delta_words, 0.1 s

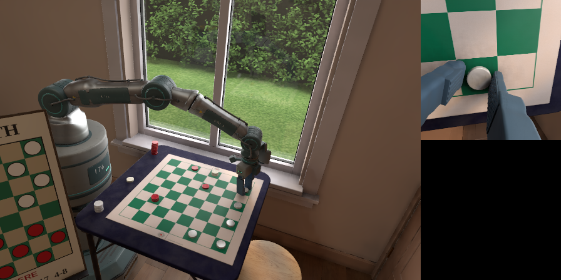R 208 757 936, 8 99 10, 65 -12 75, 34. Base. Camera 1484, 3 50 87, 100 -7 0

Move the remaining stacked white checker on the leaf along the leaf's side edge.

R right 0 tipaway 0 open 9
